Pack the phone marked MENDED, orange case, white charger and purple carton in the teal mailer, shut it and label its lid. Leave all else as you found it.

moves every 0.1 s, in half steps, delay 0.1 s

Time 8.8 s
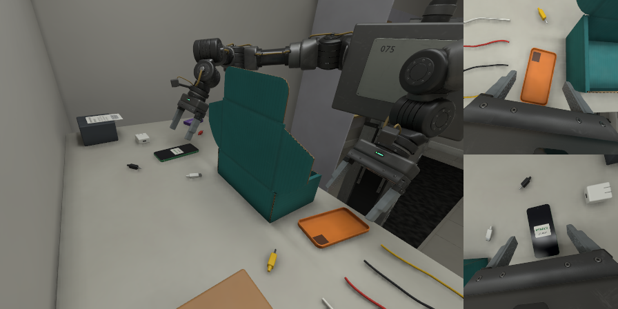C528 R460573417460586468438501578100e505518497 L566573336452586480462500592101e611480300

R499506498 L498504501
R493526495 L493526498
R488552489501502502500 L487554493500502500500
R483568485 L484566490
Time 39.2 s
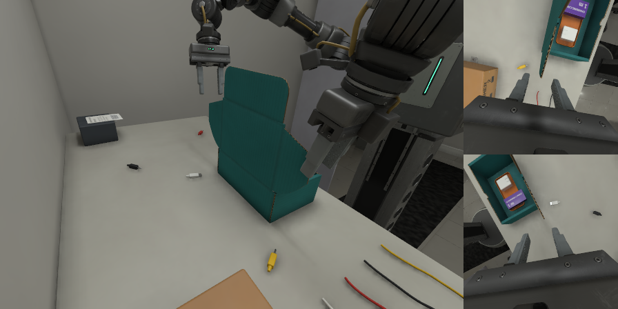C528 R486537407511594468407499464045e526466473 L536544323487597521584500555045e610467314

R507540464502474499500
R521526460500490500500
R520516471 L503500503
R513510482
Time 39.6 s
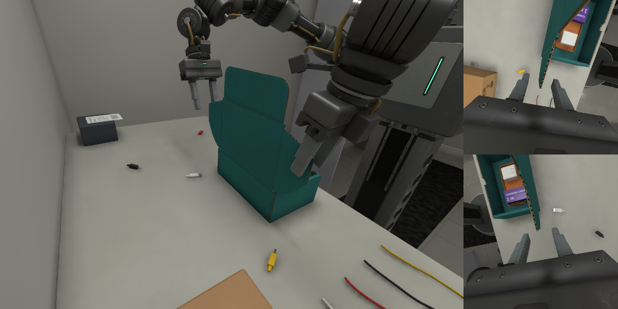C528 R485545400519594471416500445045e527472459 L534546325486597521583500555045e608468315

hold
hold
hold
hold
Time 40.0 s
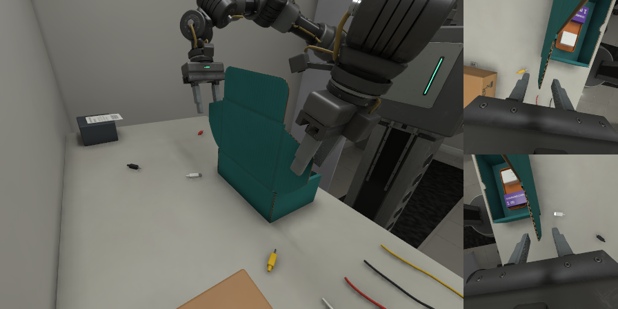C528 R487546397519594471416500445045e527472458 L534545325486597521584500555045e608468315

hold
R500502500500500500460 L500502500499500498460
R500502500500500500460 L500502500499500498460
R500502500500500500460 L500502500500500500460
L500502500500500500471
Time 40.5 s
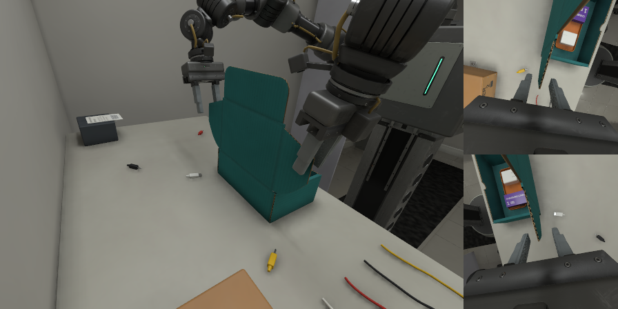C528 R487546397519594471416500445044e527472458 L534545325487597520583500555028e608468316

R503502500500500500470
hold
hold
hold
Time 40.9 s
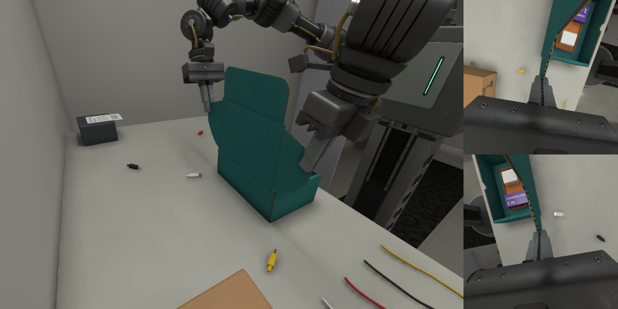C528 R487546398519594471416500445002e527472459 L534545325487597520583500555002e607468316

L501502502
R504504502501508502500 L506502501498492501500
R511504504501516502500 L511504504498484501500
R519504508501528502500 L515504509499472498500
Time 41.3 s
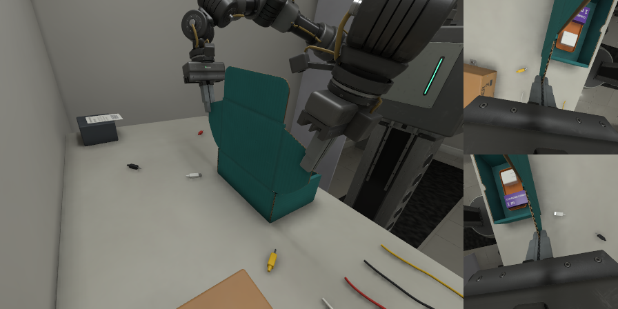C528 R487546398517594471414500448002e527472460 L535545326486597519581500558002e608468315

R523504510500538500500 L516504513499462498500
R529504510500548497500 L518504519499452498500
R532504508499552498500 L519504523499446498500
R537504504499556498500 L519504526500442497500
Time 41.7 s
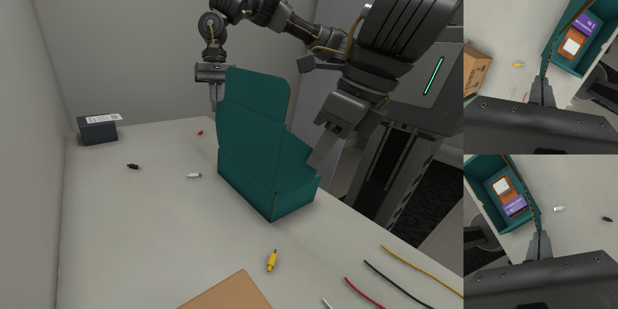C528 R492546400507594467403499477002e524472473 L538545329480597514561501580002e613468310

R538504500499560498500 L515504529500440497500
R537504495499560498500 L512504531500438497500
R536504494499560498500 L509504534500438497500e487492518
R535504490499560498500 L506504536499438498500
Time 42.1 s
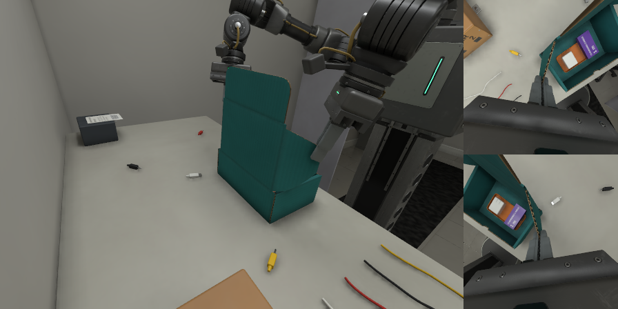C528 R500546400492594467402499520002e523473482 L541546335475597504520501598002e615469307

R537506488497560500500 L505504537498440501500
R537506485495558504500 L503506536498442504500e475478543
R536508484494556505500 L500508536497444505500e475474549
R533510484492552506500 L499510534496448508500e474472554
